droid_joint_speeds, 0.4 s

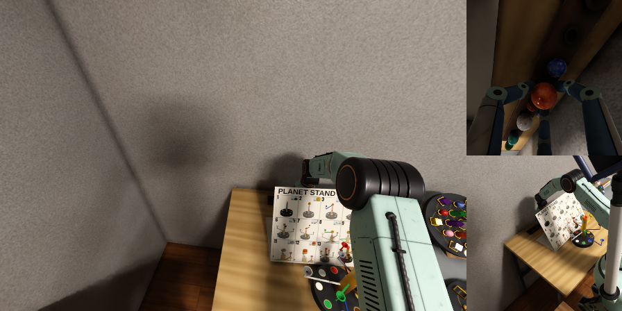R joints 3 49 76 -5 37 5, 637 -48 41, 18 -7 -98, 98 -7 19, 37, tips 0 -26 147, 23 14 146, -23 13 146. Torso joints 288. Base. Camera 58 221 733, 79 10 -61, 12 -99 0

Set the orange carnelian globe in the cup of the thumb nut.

[0.02, -0.29, -0.10, 0.08, 0.48, -0.01, 0.84, 0.000, 0.000, 0.000, -0.003, -0.004, 0.002, 0.003, -0.003, 0.001, 0.000, 0.000, 0.000, 0.000]
